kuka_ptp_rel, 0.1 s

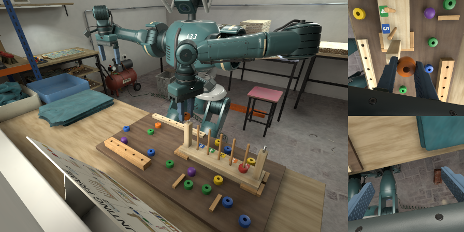R joints 119 82 -88 131 -66 110 -127, 286 -321 281, 0 0 -100, 0 -100 0, 110. L joints 116 55 -110 117 -76 84 -45, 397 224 196, 0 0 -100, 97 -25 0, 28. Torso joints 333. Base. Camera 848 534 530, -66 -53 -52, -61 79 -3

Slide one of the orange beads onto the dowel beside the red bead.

L: PTP_REL {A1 0.14, A2 4.65, A3 -0.23, A4 0.44, A5 -1.27, A6 1.46, A7 -3.72}
L: GRIP(24.0)
